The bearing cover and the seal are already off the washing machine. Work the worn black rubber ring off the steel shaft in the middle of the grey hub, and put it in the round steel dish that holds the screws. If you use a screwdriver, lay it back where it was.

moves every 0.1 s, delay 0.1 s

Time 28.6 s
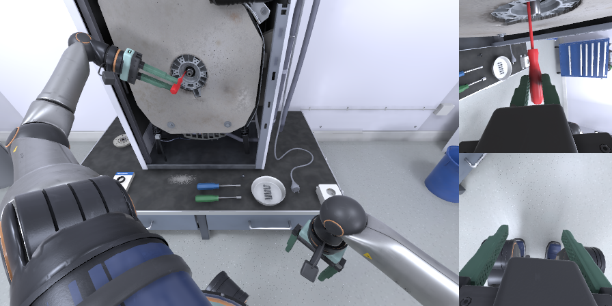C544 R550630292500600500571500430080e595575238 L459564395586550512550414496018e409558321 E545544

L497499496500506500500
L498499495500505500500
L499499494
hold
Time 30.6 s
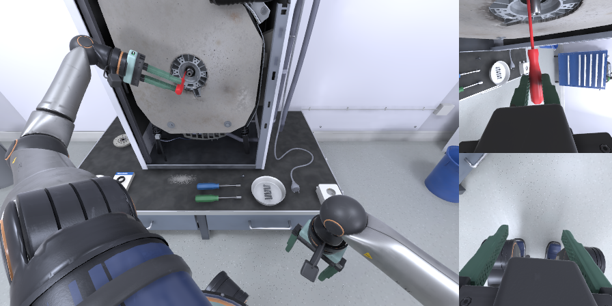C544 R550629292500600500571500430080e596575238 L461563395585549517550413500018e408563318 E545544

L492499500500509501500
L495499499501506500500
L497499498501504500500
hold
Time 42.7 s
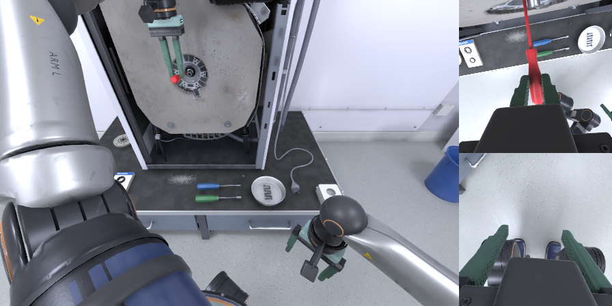C544 R550630292500600500571500430080e596575238 L462556394503600495600496493018e439503329 E545544

L499499501
L497500500
L495501500
L496501496
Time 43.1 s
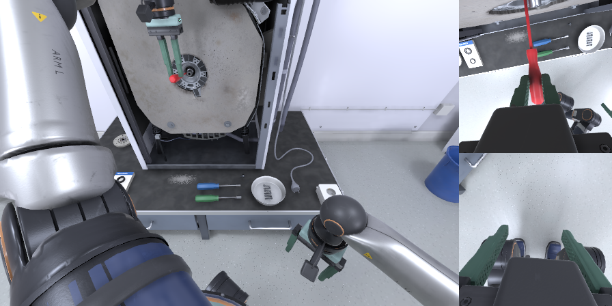C544 R550629292500600500571500430080e596575238 L461556394504600495600496492018e440502329 E545544

L497501490
L496503482
L494507475
L490515473501504500500
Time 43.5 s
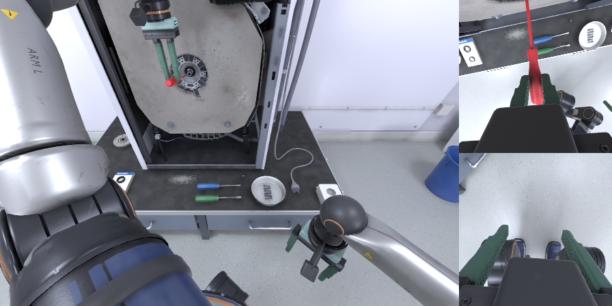C544 R550630292500600500571500430080e596575238 L459557389504600495600495491018e434501325 E545544

L485527474502509500500e465506480
L481537479502513500500
L479544485502516500500
L478547493503517500500e477520492
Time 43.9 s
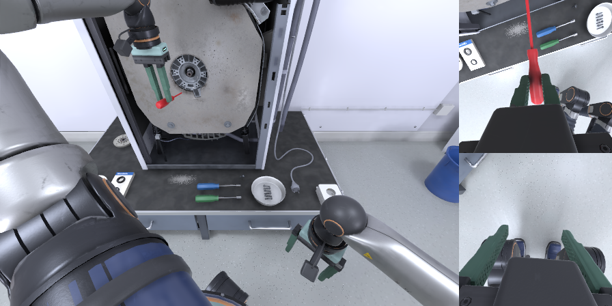C544 R550630292500600500571500430080e596575238 L453570379504600498597495476018e419504317 E545544

L478547498503517500500e483517494
L478547500503517500500e486517497
L478548502504517500500e489515499
L478548503504517500500e492514500
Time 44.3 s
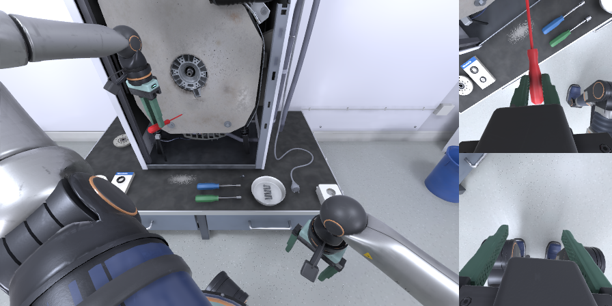C544 R550630292500600500571500430080e596575238 L443591377505600501587496452018e411512314 E545544

L478547503504517500500
L477548503504517500500
L478547503504517500500
L478547503504517500500
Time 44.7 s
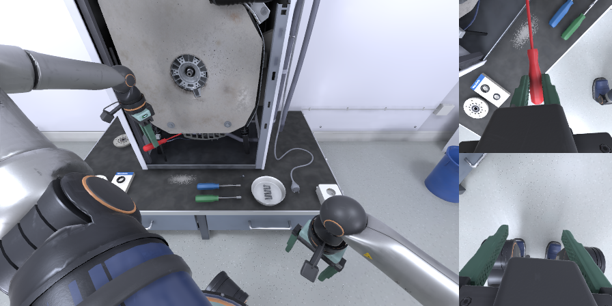C544 R550630292500600500571500430080e596575238 L434612378507600504572498430018e408519315 E545544

L479548503504517500500
L480549503504517500500
L482549503504517500500
L484550502504517500500
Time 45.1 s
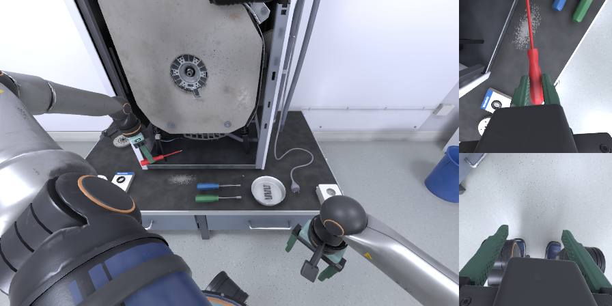C544 R550630292500600500571500430080e596575238 L425633379510599507552501414018e407529318 E545544

L486550502504517500500
L488550502504517500500
L490548502504516500500
L494543501504514500500
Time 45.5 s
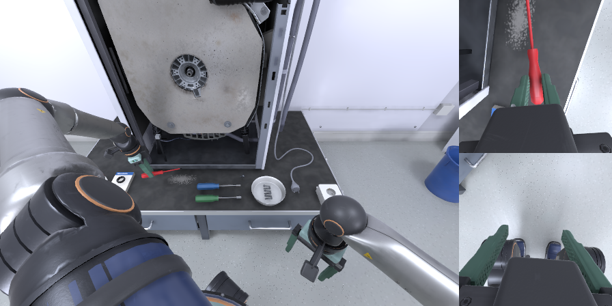C544 R550630292500600500571500430080e596575238 L419655380513599510529506404018e410542324 E545544

L496538501503512501500
L498530500502508501500
L499522500501504500500
L500513500
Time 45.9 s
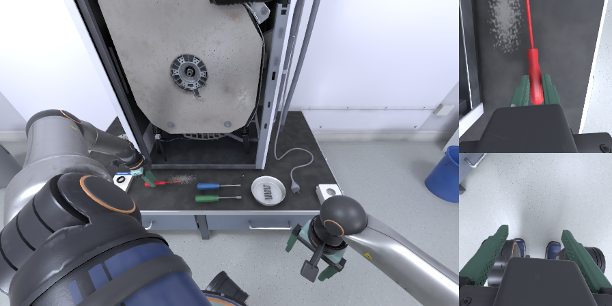C544 R550630292500600500571500430080e596575238 L418671380515598511514509401018e416557328 E545544

L500506500
hold
hold
hold
L501501500
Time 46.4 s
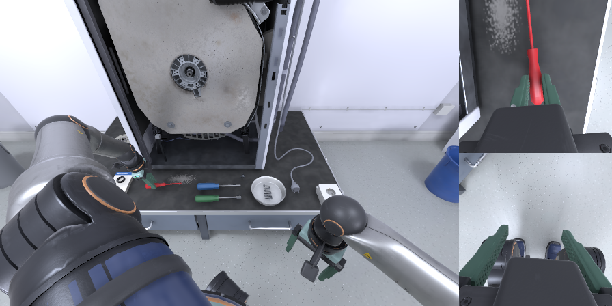C544 R550630292500600500571500430080e595575238 L418673380515598511514509401018e417558328 E545544

L501503500
L501505501500501499500
L500505501500501498500
L500505500501500498500
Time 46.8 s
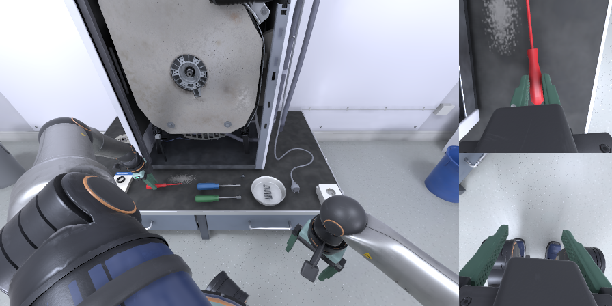C544 R550630292500600500571500430080e595575238 L418674380516598511513509401018e417560328 E545544

L501506500
L501506500500500499500
L501506500500500498500e501510497
L500505500500500498500e500511497
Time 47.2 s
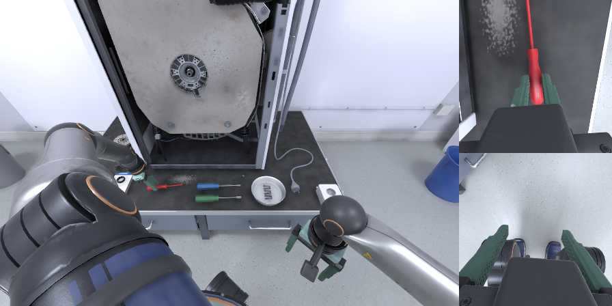C544 R550630292500600500571500430080e595575238 L418677380519598512514509401018e418564328 E545544

L500506500e501510497
L501505501500500499500
L500504500
L500503500
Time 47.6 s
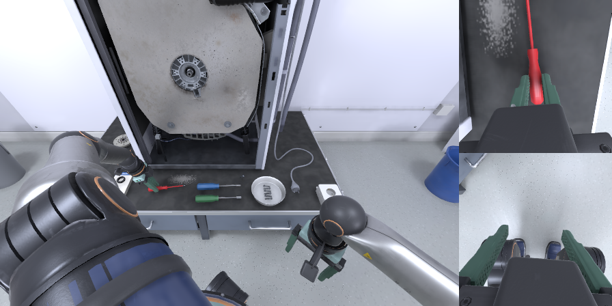C544 R550630292500600500571500430080e595575238 L418679380520597512514509401018e419567327 E545544

L500504500
L500504500
L500503500
L500502500
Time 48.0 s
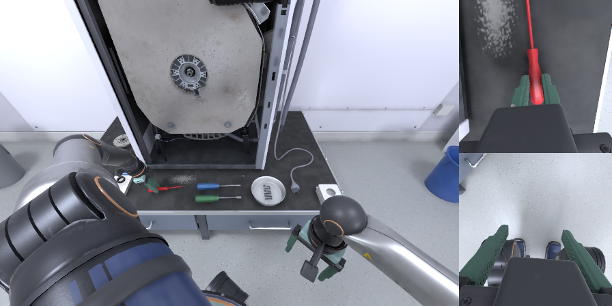C544 R550630292500600500571500430080e595575238 L418680380520597511514509401018e420569327 E545544

L500500500
hold
hold
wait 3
L500500500500500500516
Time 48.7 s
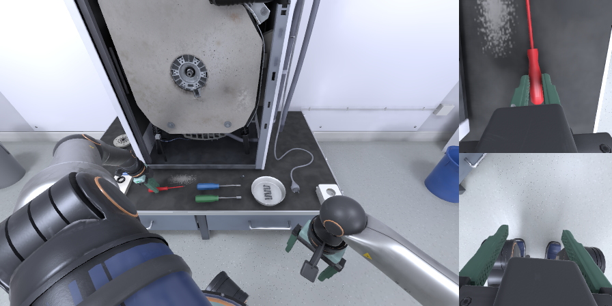C544 R550630292500600500571500430080e595575238 L418680380520597512514509401018e419569327 E545544

hold
hold
hold
hold
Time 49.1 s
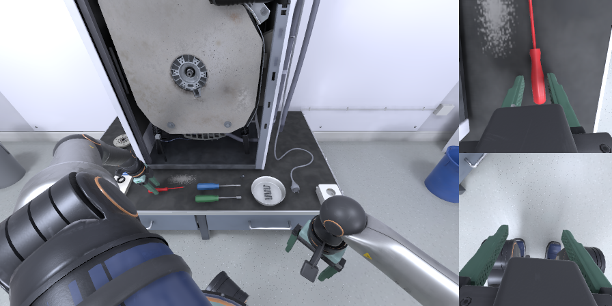C544 R550630292500600500571500430080e595575238 L418680380520597512514509401034e419569327 E545544

hold
L501503499501501496500
L502506498501501492466
L501506498500500494500
L500503499
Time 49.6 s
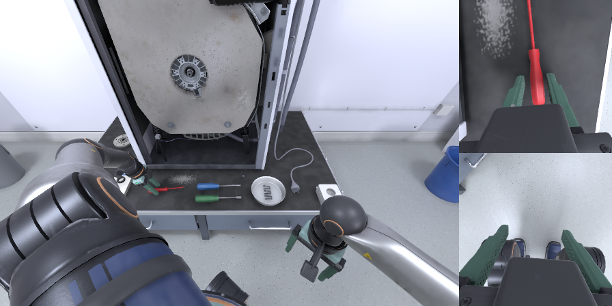C544 R550630292500600500571500430080e596575238 L419682379526596512514509401028e420573325 E545544

Le498504496
hold
hold
hold
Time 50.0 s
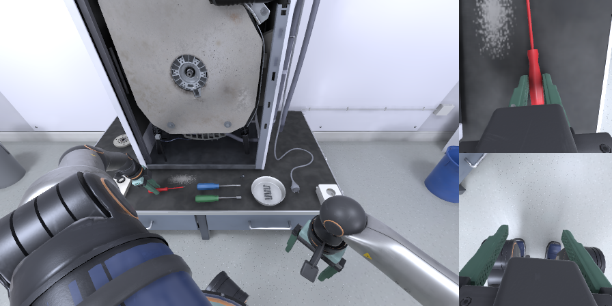C544 R550630292500600500571500430080e595575238 L419682379527595512514509401020e420575324 E545544

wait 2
Le498504496
hold
Le498506494
L501502499
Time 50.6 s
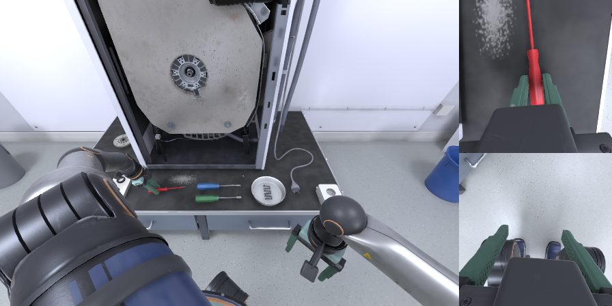C544 R550630292500600500571500430080e595575238 L419682379527595512514509401020e420576323 E545544

Le498507493
hold
Le499509493
hold
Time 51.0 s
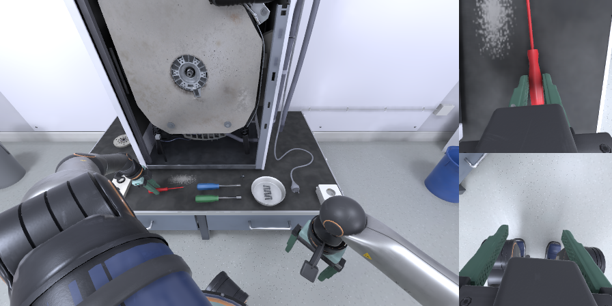C544 R550630292500600500571500430080e595575238 L419682380527595512514509401020e419578321 E545544

Le500509493
hold
Le501510493
hold
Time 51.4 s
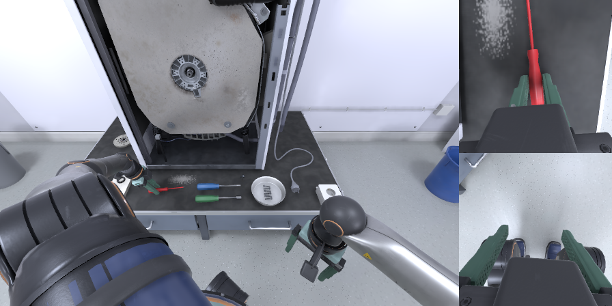C544 R550630292500600500571500430080e595575238 L419682380527595513514509401020e418581318 E545544

L501502498500500499500e503511493
Le504512493
Le505511494
Le505510496
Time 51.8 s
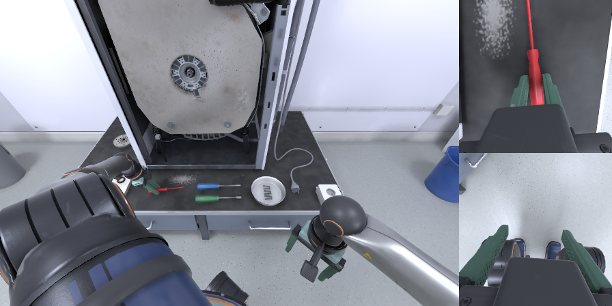C544 R550630292500600500571500430080e595575238 L419682380527595513514509401020e419585315 E545544

L501503498e506510496
Le507511496
L502501498e506510495
L502491497499499499500e495506488
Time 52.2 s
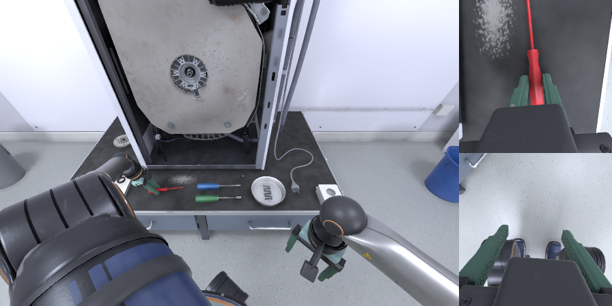C544 R550630292500600500571500430080e595575238 L418682380527595513514510401020e421589314 E545544

L503477496499497499500e481499480
L506461497499493498500e472492474
L511452497499488496500
L515449497499484494500
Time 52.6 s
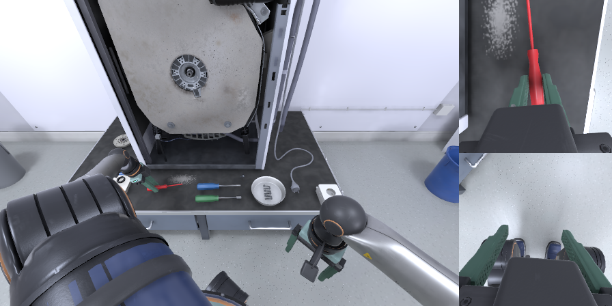C544 R550630292500600500571500430080e596575238 L420670378528595514522508403020e412588302 E545544

L518449497498482493500
L520450497498482493500
L522450498498482494500
L522451498498482494500
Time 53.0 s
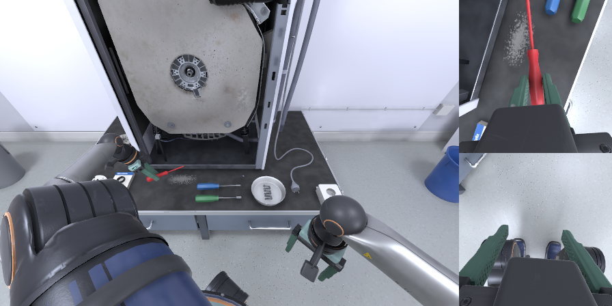C544 R550630292500600500571500430080e595575238 L428648377531593521548504412020e405584294 E545544

L523452498498482494500
L524452498498482494500
L524452499498482494500
L524451499498482494500
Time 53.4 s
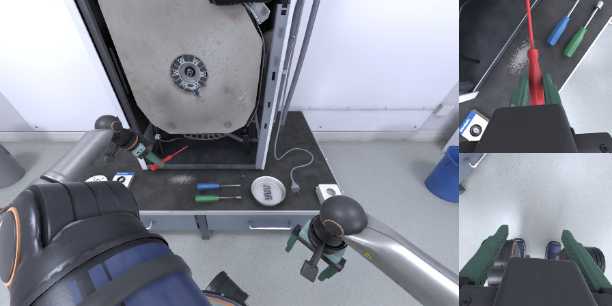C544 R550630292500600500571500430080e595575238 L436629377531591527567499426020e403583291 E545544

L524452499498482494500
L523452498498482494500
L522452498498482495500e499487517
L523452499498482495500e498482521
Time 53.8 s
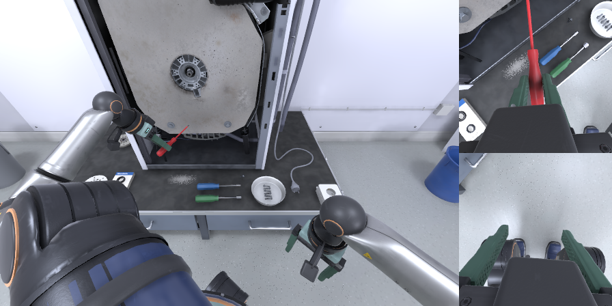C544 R550630292500600500571500430080e595575238 L447608376530589534585491447020e404581295 E545544

L524453499497482494500e501481524
L523452499498482494500
L523451500498482494500
L523453502498482494500
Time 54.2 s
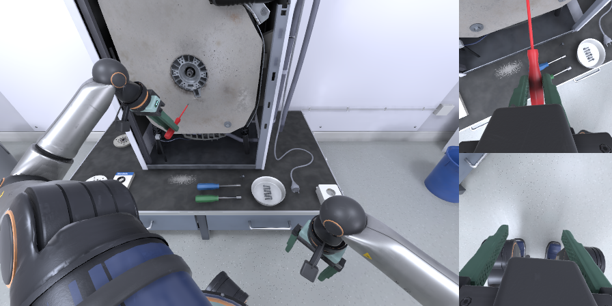C544 R550630292500600500571500430080e595575238 L457588376527588540595483472020e404573305 E545544

L521455505498483495500
L516465511499485496500
L511476515499488496500
L506488511
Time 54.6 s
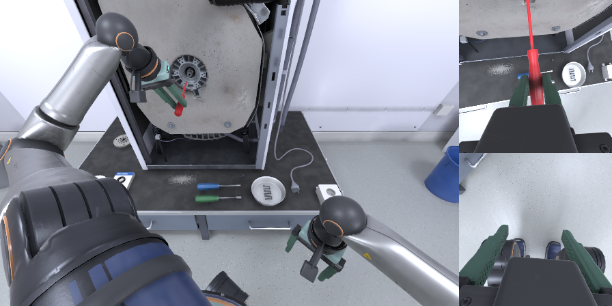C544 R550630292500600500571500430080e595575238 L465569379522587544597476497020e407560318 E545544

L502495504500498499500
hold
hold
L499500507
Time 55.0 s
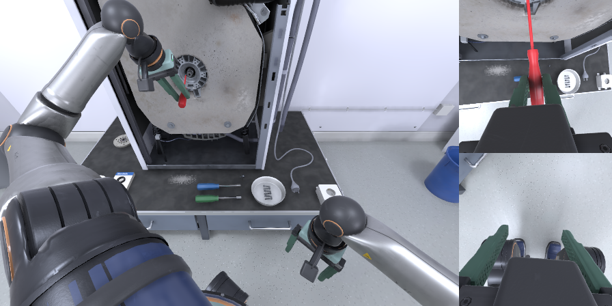C544 R550630292500600500571500430080e595575238 L467566381522587545597474503020e408556320 E545544

L499500514
L500500519
L500499520501500500500
L499499517
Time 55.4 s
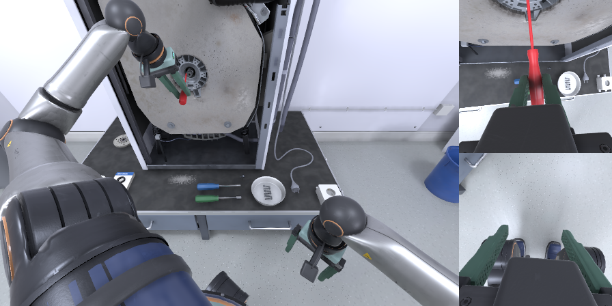C544 R550630292500600500571500430080e595575238 L467566388522587545597474503020e409553322 E545544

L499500512
L500500507
hold
hold
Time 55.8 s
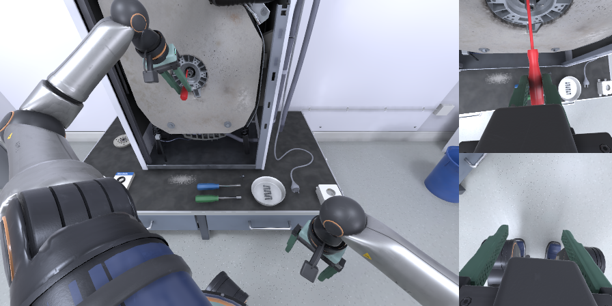C544 R550630292500600500571500430080e595575238 L466566392522587545597474503020e410551323 E545544

hold
L501500503
L502500506501500500500
L501500507
L500499508
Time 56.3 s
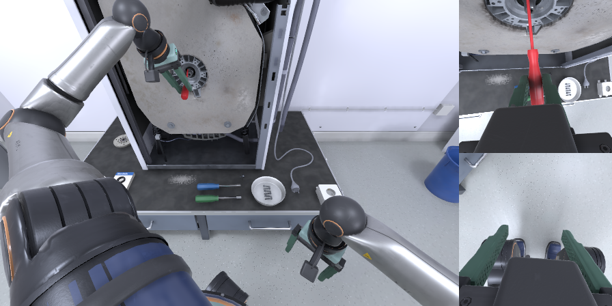C544 R550630292500600500571500430080e595575238 L467566393522586546597474502020e410551323 E545544

L500499508
L500499507501500500500
L499499506
L499498504500500500500
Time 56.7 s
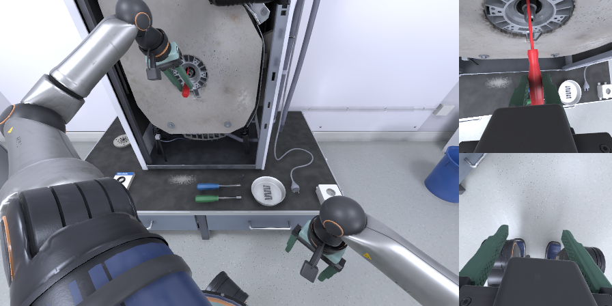C544 R550630292500600500571500430080e595575238 L467566397522586546597474502020e411549324 E545544

L499497502498501499500
L499495500496502500500
L497492499493503500500
L496489498490504500500
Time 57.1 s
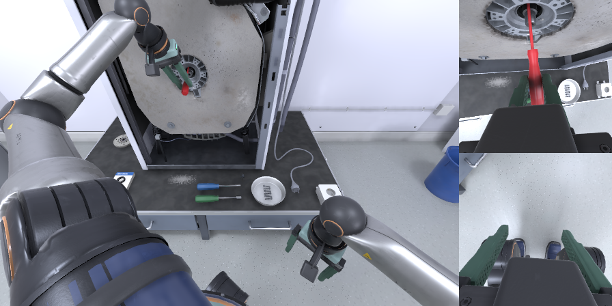C544 R550630292500600500571500430080e596575238 L466565398523587543597474502020e411547325 E545544

L496488499488504500500
L496488499488504500500
L498493500493503500500
hold
